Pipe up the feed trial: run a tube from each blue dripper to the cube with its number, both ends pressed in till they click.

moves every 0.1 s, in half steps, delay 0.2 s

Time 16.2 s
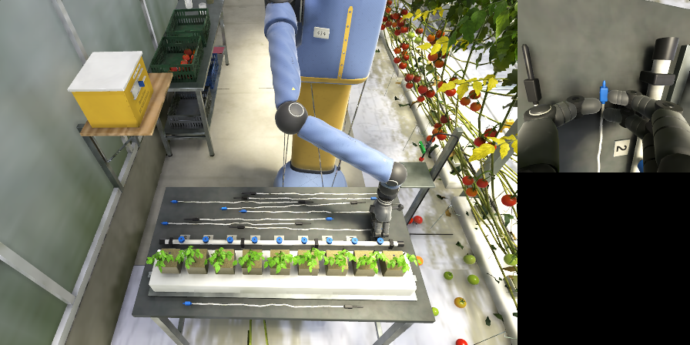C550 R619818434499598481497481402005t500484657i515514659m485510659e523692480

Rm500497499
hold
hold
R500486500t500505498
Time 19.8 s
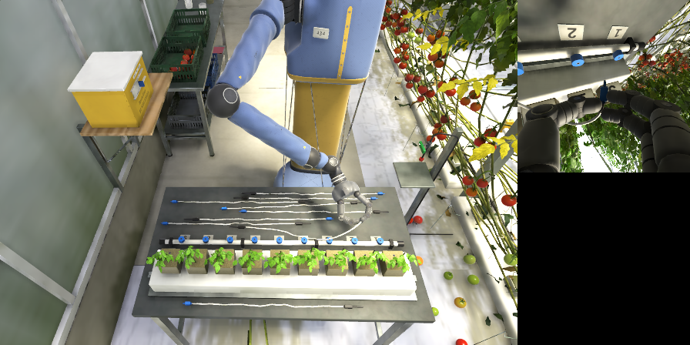C550 R594783423543543421588463528002t500486659i515513661m485506659e463676487

R495514482467488514500e488584533
R495520482467490516500e494588536
R497524480469490514500e498588538
R499530480475492511500e502582536
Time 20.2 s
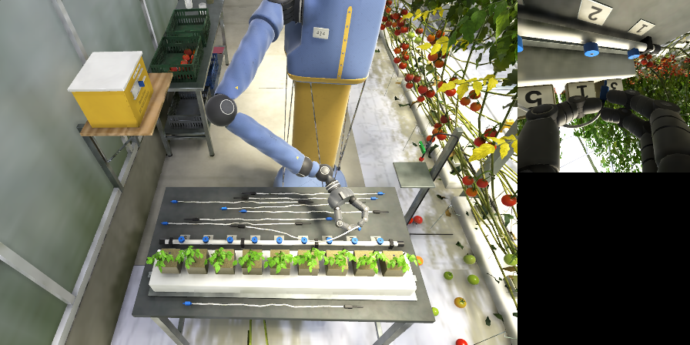C550 R591786418548530417588482544001t500486659i515513661m485506659e459692493

R499532482482496507500e504570532
R501530488e509548520
R502526494498500502500
R504512500
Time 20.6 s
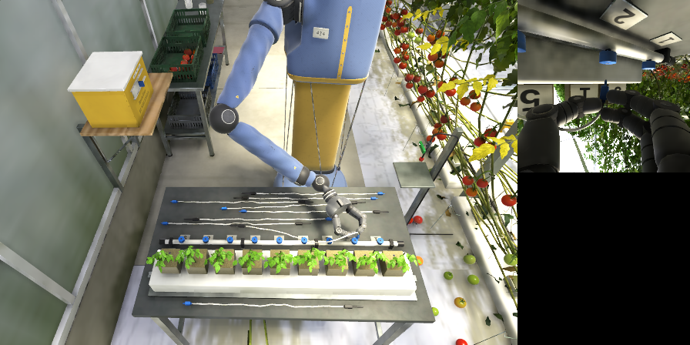C550 R591792414549520415587496550001t500486659i515513661m485506659e459708501

R504502502
hold
hold
hold
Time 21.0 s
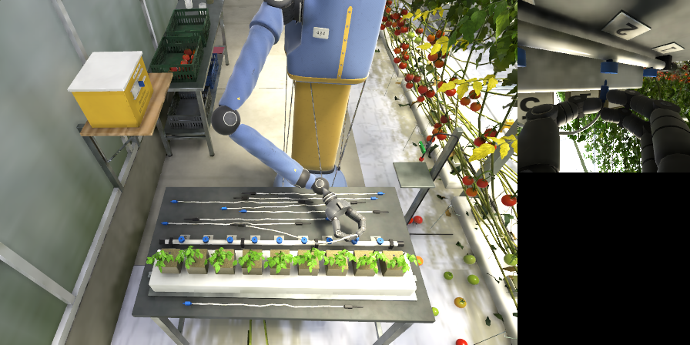C550 R591795413549520415587497550001t500486659i515513661m485506659e460712502

hold
hold
hold
hold
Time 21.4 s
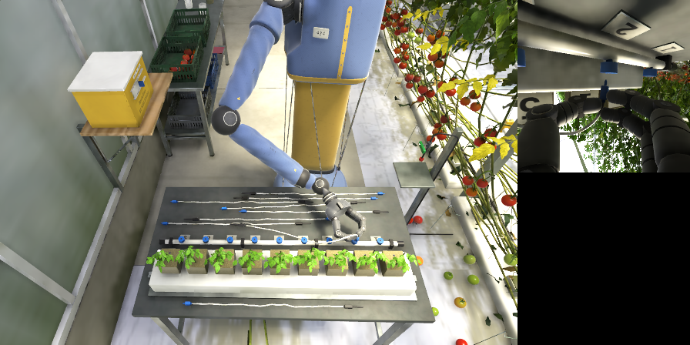C550 R591795413549520415587497550001t500486659i515513661m485506659e460712502

R501502516492498506500e495524516
R501506526485496511500e493542530
R499508522488498509500e495534524
R500506508
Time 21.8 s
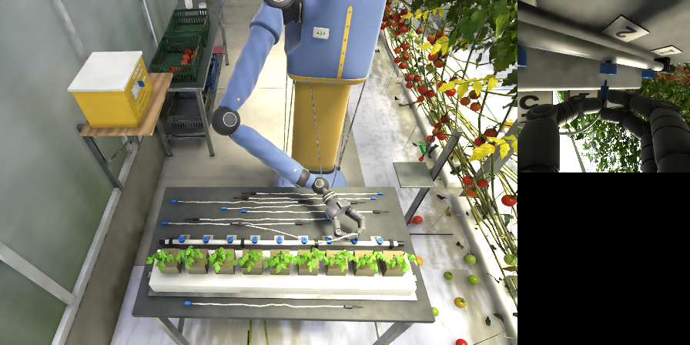C550 R591795415550518415586501551001t500486659i515513661m485506659e460713503

R502508502
R504510500
R504508498
R504504496
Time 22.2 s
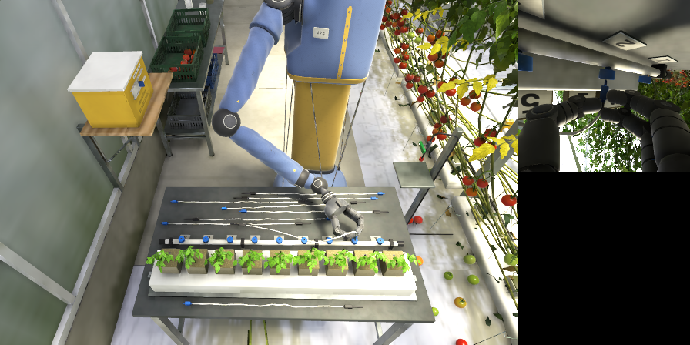C550 R591797417550516415586505551001t500486659i515513661m485506659e460718506

R504502496
hold
hold
Rt500513492i500488494m500493496
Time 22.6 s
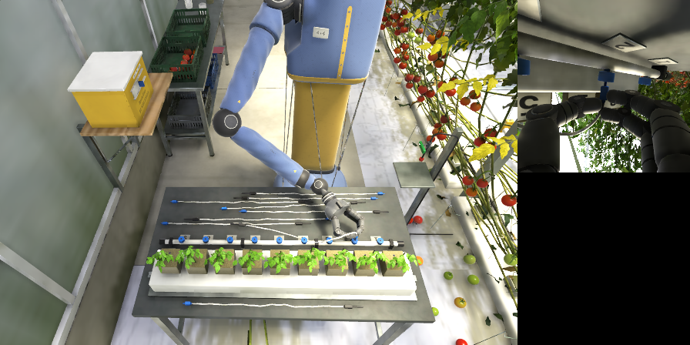C550 R591798416550516415586505551001t500486659i515513661m485506659e460719506

R502502500t500521486i500481489m500486491
R502508500t500525481i500477486m500482488
R504518498t500526480i500476485
R504526498
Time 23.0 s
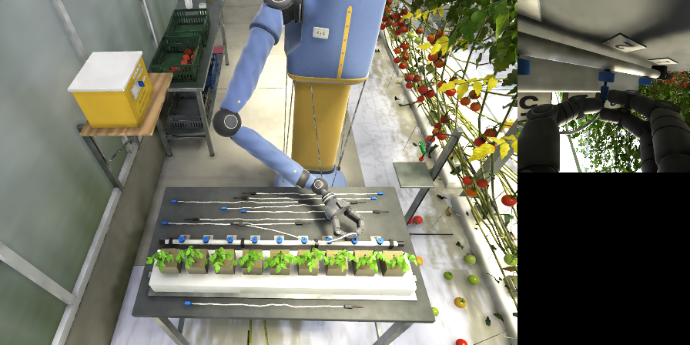C550 R591798416550517415586505551000t500486659i515514661m485504658e460719506

R504532498i500475485m500484489
R504528498e514514501
R504528498t500526481e514510499
R504530498
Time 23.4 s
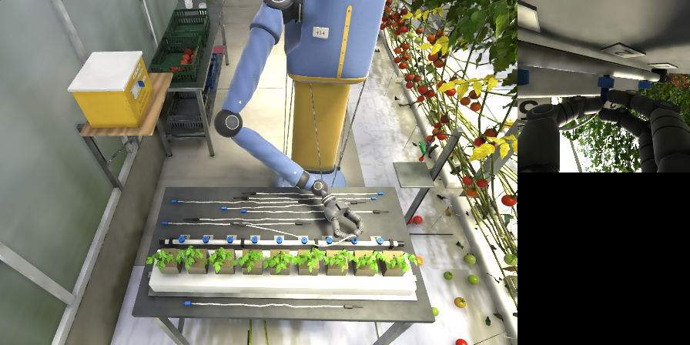C550 R591800416550516415586505551000t500487659i515514661m485502658e461721507

R502526500
R502512502
R504500502
R504496500
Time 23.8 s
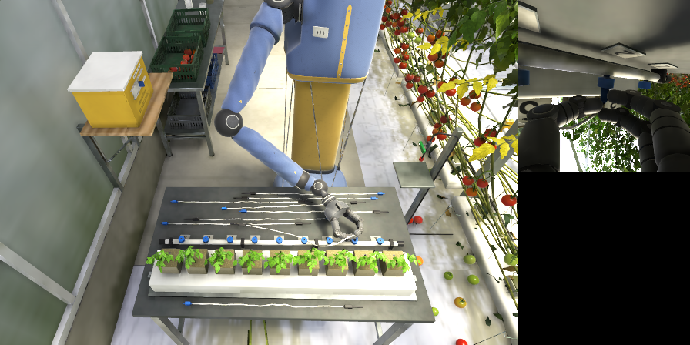C550 R591800416550516415586505551000t500487659i515514661m485502658e462720506

hold
hold
Rt500523482i500477486m500487490
Rt500511491i500488492m500499496
Rt500496498i500502498m500514501
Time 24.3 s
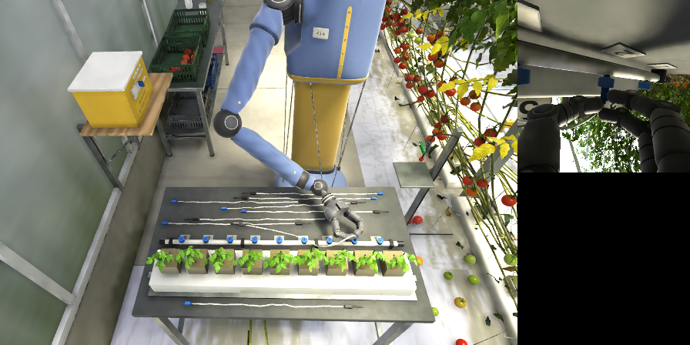C550 R591800416550517415586505551000t500487659i515514661m485502658e461720506

Rt500490500i500508499m500518502
Rt500489500i500509499m500518502
R502498502t500490501m500511501
Rt500497500i500503500m500504500
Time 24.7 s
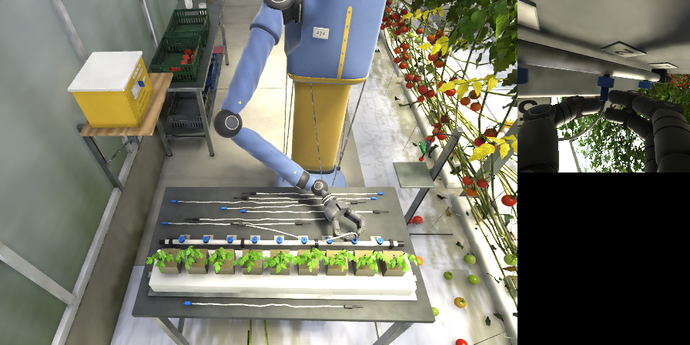C550 R591800416550517415586505551012t500482658i515518660m485516659e461720506

hold
Ri500499500m500499500
R502496504
R498492508
R493490514
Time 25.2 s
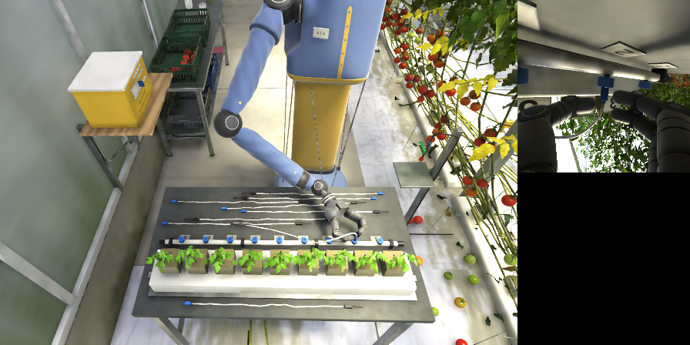C550 R591800416550516415586505551023t500476658i515522660m485522660e461720506

R489488519
R485486523e480490505
R479484529e472484507
R468482532502500502500e461480510
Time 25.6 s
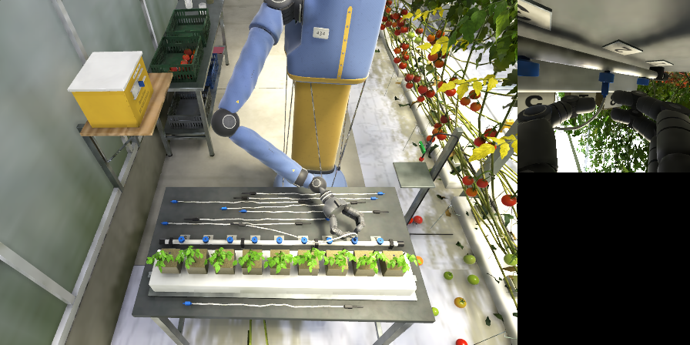C550 R589798419549517415586505551023t500476658i515522660m485522660e458719508

R456480538506498508500t500491500i500509500m500509500e443462511
R442476541509496518500t500486504i500518507m500517507e421456526
R432476539513496525500t500482513i500522518m500522518e406448537
R426478534515494529500t500482517m500516516e413426528
